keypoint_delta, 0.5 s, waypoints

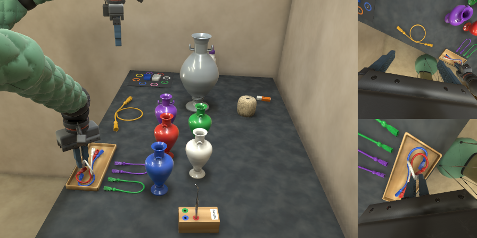R -274 605 775, 0 100 0, -80 -1 -60, 9. L -207 330 1143, 0 100 0, 16 0 -99, 110. Camera 1448, 1 50 87, 100 -3 0

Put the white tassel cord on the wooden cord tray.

R500510493494501494508501505 L500500500501501500501500500
